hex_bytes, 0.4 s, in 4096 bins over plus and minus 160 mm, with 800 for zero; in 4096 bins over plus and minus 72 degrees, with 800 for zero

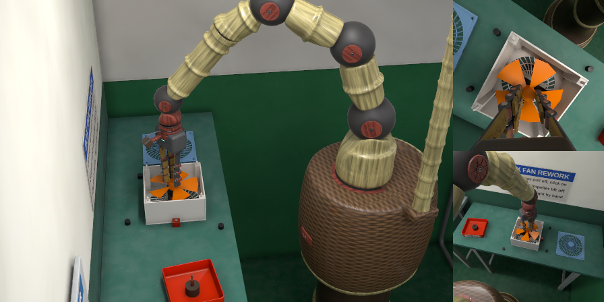R -162 1242 1580, 0 100 -1, 65 -1 -76, 26. Base. Camera 1344, 0 59 81, 100 0 0

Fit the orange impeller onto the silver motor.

7FA80684A800800800DF8800800800
